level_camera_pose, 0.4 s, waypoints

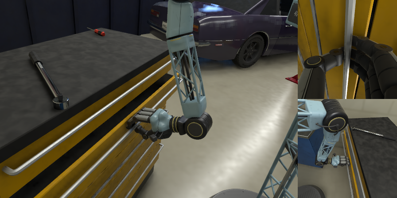R -15 560 774, -83 37 43, -33 -93 16, 0, tips 0 -9 173, 30 5 175, 0 5 175, -30 5 175. Camera 1441, 4 49 87, 100 -8 0
R496640443417537543467407516000t500500500i500500500m500500500r500500500

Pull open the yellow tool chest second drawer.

R532639425417537543467407517000t500522488i500495498m500495497r500495497
